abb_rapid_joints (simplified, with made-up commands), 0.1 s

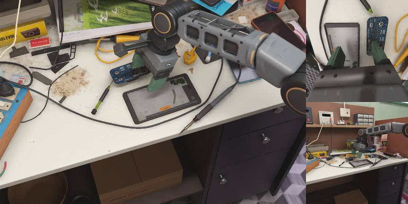R joints -78 68 34 18 69 105, 150 669 63, -24 23 -94, 54 84 7, 70. Torso joints 384. Camera -476 336 978, 50 25 -83, 45 -89 0
MoveAbsJ [-77.9,67.9,33.8,17.6,68.7,104.7], v10, fine, tool0;
g_MoveTo 70.0;
Set_torso [384.0];

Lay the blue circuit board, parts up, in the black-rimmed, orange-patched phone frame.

MoveAbsJ [-75.1,67.9,35.2,26.0,64.8,99.8], v400, fine, tool0;
